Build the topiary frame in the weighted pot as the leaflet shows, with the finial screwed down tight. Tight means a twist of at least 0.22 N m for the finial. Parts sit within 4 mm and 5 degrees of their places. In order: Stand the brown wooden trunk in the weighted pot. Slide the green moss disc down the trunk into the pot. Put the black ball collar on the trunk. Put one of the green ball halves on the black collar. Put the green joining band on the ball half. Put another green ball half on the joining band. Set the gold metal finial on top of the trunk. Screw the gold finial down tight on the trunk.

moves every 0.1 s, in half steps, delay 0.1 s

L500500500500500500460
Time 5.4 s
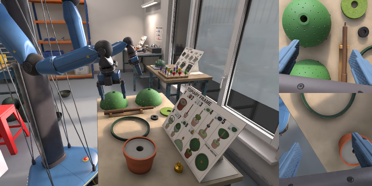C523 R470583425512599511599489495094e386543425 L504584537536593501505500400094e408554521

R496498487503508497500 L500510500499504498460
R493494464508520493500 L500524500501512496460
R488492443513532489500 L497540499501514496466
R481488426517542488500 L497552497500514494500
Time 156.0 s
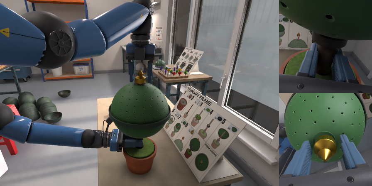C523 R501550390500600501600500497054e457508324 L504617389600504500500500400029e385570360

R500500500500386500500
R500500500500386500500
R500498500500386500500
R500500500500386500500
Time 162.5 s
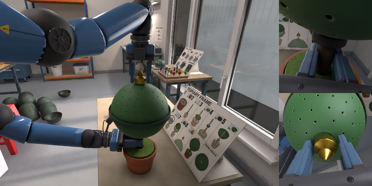C523 R501550389500600500600500499048e457508325 L504617389600505500500500400029e385570360

R498498501500386500500
R500500500500386500500
R500500500500386500500
R500500500500386500500
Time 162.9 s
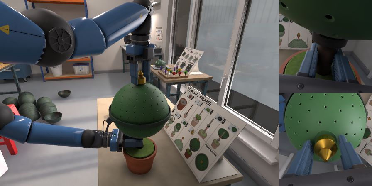C523 R501550390500600500565500576048e457508325 L504617389600504500500500400029e385570360

R500500500500386500500
R500498500500386500500
R498498501500386500500
R497500499500386500500
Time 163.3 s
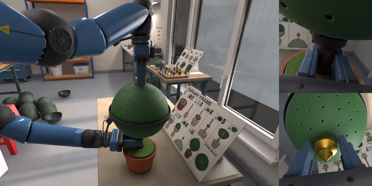C523 R501550390500600500482500598048e457508325 L504617389600504500500500400029e385570360

R499500498500386500500
R500498500500386500500
R500498500500386500500
R498500501499386498500
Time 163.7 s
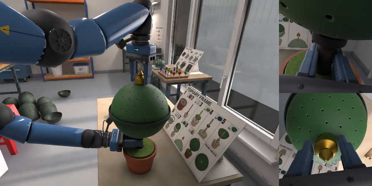C523 R501550389500600500413499549048e457508324 L504617389600504500500500400029e385570360

R500500500499386498500
R500500500500386500500
R500498500500386500500
R500500500500386500500
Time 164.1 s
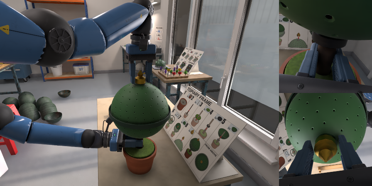C523 R501550389500600500407500464048e457508325 L504617389600504500500500400029e385570360

R498500501500386500500
R498500501500386500500
R500500500500386500500
R500498500500386500500
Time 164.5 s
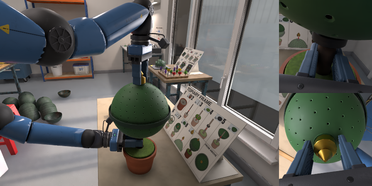C523 R501550389500600500468500405048e457507325 L504617389600504500500500400029e385570360

R500498500500394500460
R500500500500436500460
R500500500502478499460
R498500501502496499460
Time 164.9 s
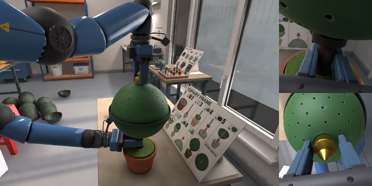C523 R501550389500600500538500407046e457507325 L504617389600504500500500400029e385570360

R500500500500500500490
R500500500500502500490
R500500500500502500490
hold
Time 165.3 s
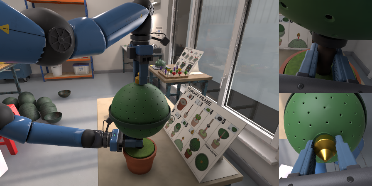C523 R501550389500600500539500408038e457508325 L504617389600504500500500400029e385570360

hold
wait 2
R500500500500548500500
R500500500500598500500
R500500500500612500500
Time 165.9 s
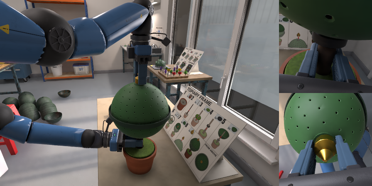C523 R501550389500600500514500401038e457507325 L504617389600504500500500400029e385570361

R498500501500612500500
R498500501500614500500
R500500500500614500500
R500500500500614500500
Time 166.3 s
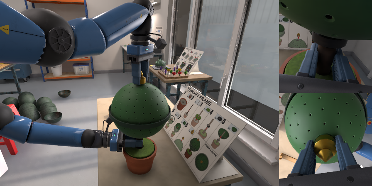C523 R501550389500600500433500426038e457508325 L504617389600504500500500400029e385570361

R500500500500614500500
R500500500500614500500
R500500500500614500500
R500500500500614500500
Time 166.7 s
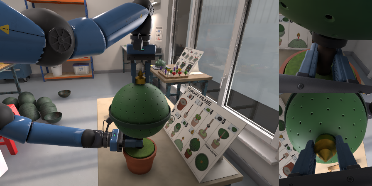C523 R501550389500600500400500504038e457508325 L504617389600505500500500400029e385570361

R500500500500614500500
R500500500500614500500
R500500500500614500500
R500500500500614500500
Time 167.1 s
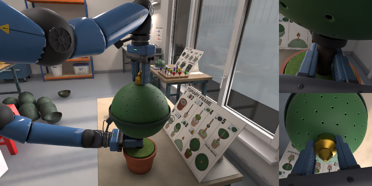C523 R501550389500600500439500579038e457507325 L504617389600505500500500400029e385570360

R500500500500614500500
R500500500500614500500
R500500500500614500500
R500500500500616500500
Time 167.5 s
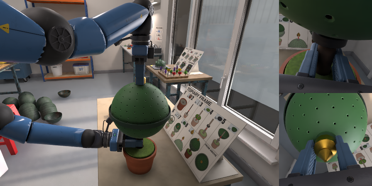C523 R501550390500600500522500597038e457507325 L504617389600505500500500400029e385570360

R500500500500614500500
R498500501500614500500
R498500501500614500500
R500500500500614500500
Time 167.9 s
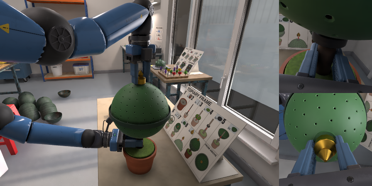C523 R501550390500600500589500545038e457507325 L504617389600505500500500400029e385570360

R499500498500606500515
R499500498500566500510
hold
hold
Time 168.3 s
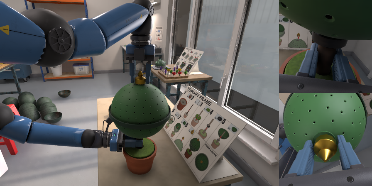C523 R501550389500600500599500484052e457508324 L504617389600505500500500400029e385570360

hold
hold
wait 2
R498498501500452500500
R498498501500404500500
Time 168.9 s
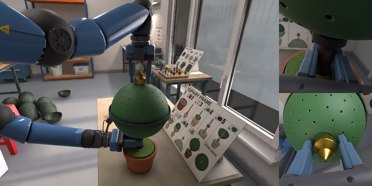C523 R501550389500600500599500485048e457508325 L504617389600505500500500400029e385570360

R500500500500388500500
R500500500500386500500
R500500500500386500500
R500500500500386500500
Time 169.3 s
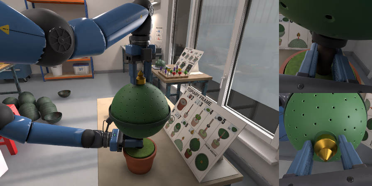C523 R501550389500600500580500560048e457508325 L504617389600504500500500400029e385570360

R500500500500386500500
R498498501500386500500
R498498501500386500500
R500500500500386500500
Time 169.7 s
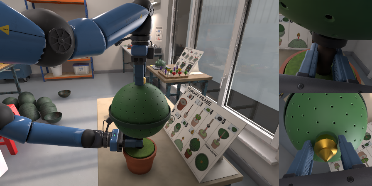C523 R501550389500600500505500600048e457508325 L504617389600504500500500400029e385570360

R500500500500386500500
R500500500500386500500
R500500500500386500500
R500500500500384500500
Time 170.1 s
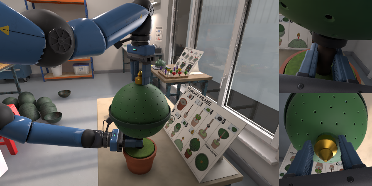C523 R501550389500600500426500568048e457508325 L504617389600504500500500400029e385570360

R500498500500386500500
R498498501500386500500
R498498501500386500500
R500500500499386498500
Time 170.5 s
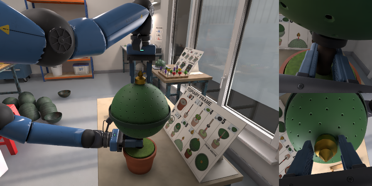C523 R501550389500600500401500486048e457508325 L504617389600504500500500400029e385570360

R500500500499386498500
R498500501500386500500
R500498500500386500500
R500500500500386500500
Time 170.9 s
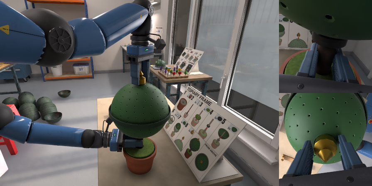C523 R501550390500600500448500415048e457508325 L504617389600504500500500400029e385570360

R500500500500386500500
R500500500500394500460
R500498500500434500460
R500498500500478500460
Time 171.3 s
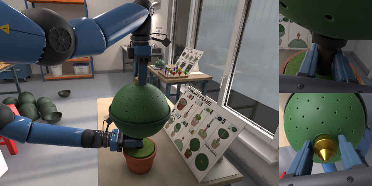C523 R501550390500600500530500405048e457507325 L504617389600504500500500400029e385570360

hold
R497500499500500500490
R497500499500500500490
R500500500500500500490
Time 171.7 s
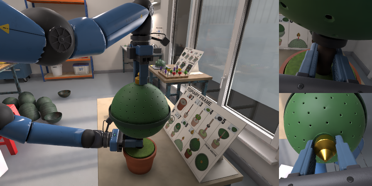C523 R501550389500600500539500408038e457508325 L504617389600504500500500400029e385570360

hold
hold
hold
hold
R500500500500550500500
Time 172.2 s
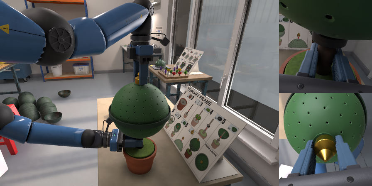C523 R501550389500600500539500408038e457507325 L504617389600504500500500400029e385570360

R498500501500598500500
R498500501500612500500
R498500501500614500500
R500500500500614500500
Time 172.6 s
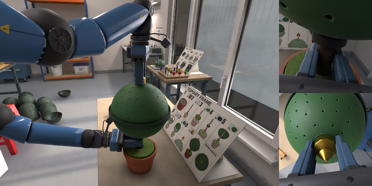C523 R501550389500600500471500404038e457508325 L504617389600504500500500400029e385570361

R500500500500614500500
R500500500500614500500
R500500500500614500500
R500500500500614500500
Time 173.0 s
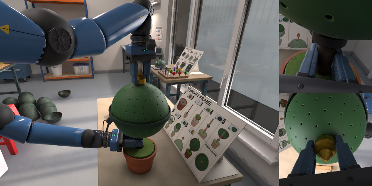C523 R501550389500600500408500461038e457508325 L504617389600504500500500400029e385570361

R500500500500614500500
R498500501500614500500
R498500501500614500500
R500500500500614500500
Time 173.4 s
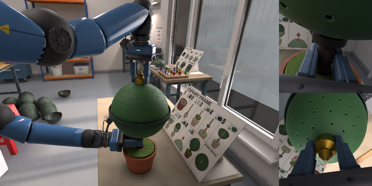C523 R501550390500600500411500546038e457508325 L504617389600504500500500400029e385570361

R500500500500614500500
R500500500500614500500
R500500500500614500500
R500500500500614500500
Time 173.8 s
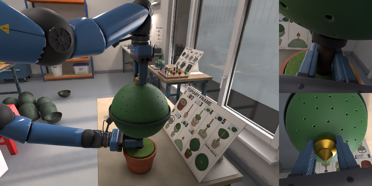C523 R501550390500600500479500598038e457507325 L504617389600505500500500400029e385570361

R499500498500614500500
R499500498500614500500
R500500500500614500500
R500500500500614500500
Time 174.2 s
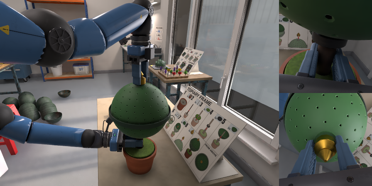C523 R501550389500600500562500579038e457508325 L504617389600505500500500400029e385570360

R500500500500614500500
R500500500500614500500
R500500500500606500514
R500500500500566500510
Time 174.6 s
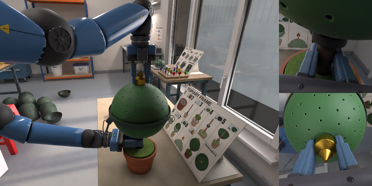C523 R501550390500600500600500504038e457507325 L504617389600505500500500400029e385570360

hold
R500500500500504500500
hold
hold
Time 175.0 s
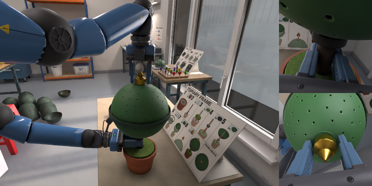C523 R501551389500600500599500484048e457507325 L504617389600504500500500400029e385570360

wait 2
R498500501500450500500
R498500501500402500500
R498500501500388500500
R500498500500386500500
